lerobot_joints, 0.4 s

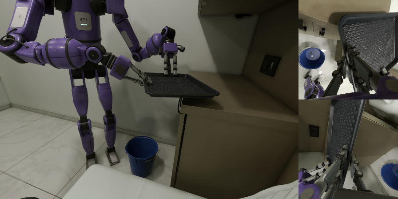R joints 49 25 -54 94 -130 33 -99, 525 204 417, 32 80 -50, -18 -47 -87, 14. L joints 6 28 29 117 49 -92 -116, 439 398 430, 49 -20 -85, 79 -30 53, 11. Torso joints 527. Camera 1075 -73 593, -81 43 -40, 46 89 3
{"right_j1.pos": 48.9, "right_j2.pos": 25.1, "right_j3.pos": -54.1, "right_j4.pos": 93.5, "right_j5.pos": -129.9, "right_j6.pos": 33.3, "right_j7.pos": -98.7, "right_grip.pos": 11, "left_j1.pos": 6.0, "left_j2.pos": 28.3, "left_j3.pos": 28.9, "left_j4.pos": 117.3, "left_j5.pos": 48.8, "left_j6.pos": -92.2, "left_j7.pos": -115.6, "left_grip.pos": 8, "t1.pos": 527.0}

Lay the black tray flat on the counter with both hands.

{"right_j1.pos": 57.9, "right_j2.pos": 14.6, "right_j3.pos": -59.1, "right_j4.pos": 73.3, "right_j5.pos": -118.9, "right_j6.pos": 26.4, "right_j7.pos": -108.9, "right_grip.pos": 0, "left_j1.pos": 9.3, "left_j2.pos": 31.7, "left_j3.pos": 31.0, "left_j4.pos": 102.8, "left_j5.pos": 50.1, "left_j6.pos": -86.7, "left_j7.pos": -123.7, "left_grip.pos": 0, "t1.pos": 526.9}
